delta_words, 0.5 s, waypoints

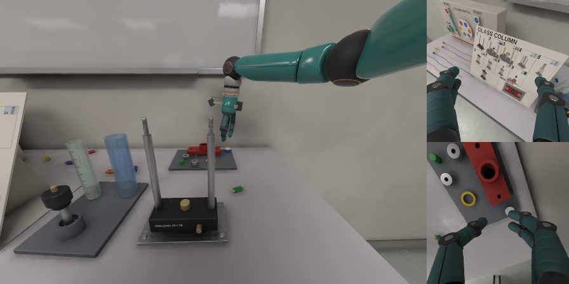R 49 182 551, -8 100 4, 34 -1 94, 36, tips 0 -27 146, 12 26 147, -12 26 147. L -531 -45 77, -44 53 72, 86 1 51, 126, tips 0 75 145, 12 -74 147, -12 -74 147. Base. Head -41 21. Camera 1058, 0 36 93, 100 0 0

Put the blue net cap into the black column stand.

R right 13 down 19 away 8 tipnear 2 ccw 1 tipright 5 open 1t500500500i500500500m500500500 L right 0 tipaway 0 B500501500 E501500
